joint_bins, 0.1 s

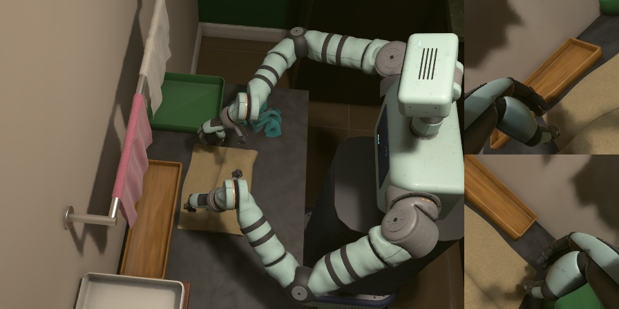R joints 65 41 -59 100 66 -93 101, 550 -87 92, 1 8 -100, 100 -3 0, 27, tips 13 20 104, 18 59 105, 4 60 105. L joints 46 28 -29 100 59 -106 79, 557 128 90, -1 -8 -100, -100 0 1, 26, tips 13 -21 104, 18 -59 105, 3 -59 105. Torso joints 282. Base. Camera 439 671 1471, 3 -46 -89, -100 -9 2

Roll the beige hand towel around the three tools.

130 122 126 118 124 132 123 93 128 128 128 128 128 128 127 128 128 132 125 124 117 121 134 124 92 128 129 127 128 128 128 128 128 128 128 128 128 128
